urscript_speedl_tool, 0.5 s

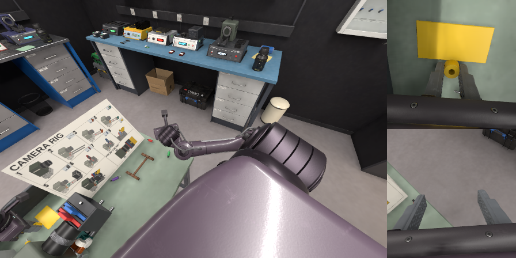R -152 539 438, -29 64 71, 93 3 36, 76. L -650 665 19, 0 100 -2, 90 0 -43, 21. Base. Camera 683, 0 78 63, 100 0 0

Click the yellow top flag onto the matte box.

speedl(in_tool([0.000, 0.000, 0.000, 0.00, 0.00, 0.00]), a=5) # right
rq_move(79) # right
speedl(in_tool([-0.001, 0.005, -0.066, 0.00, 0.00, 0.00]), a=5) # left
rq_move(255) # left
set_base([0.000, 0.000, 0.000])
